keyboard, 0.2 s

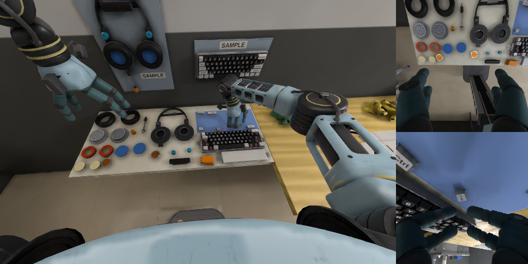R 209 528 408, 39 88 -26, 56 0 83, 14, tips 19 -15 109, 19 15 109, -19 15 109, -19 -15 109. L -265 256 250, 0 100 0, 100 0 8, 112, tips 19 66 131, 19 -66 131, -19 -66 131, -19 66 131. Camera 558, 0 82 57, 100 0 0

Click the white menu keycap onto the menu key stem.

R> a1 f10 w1
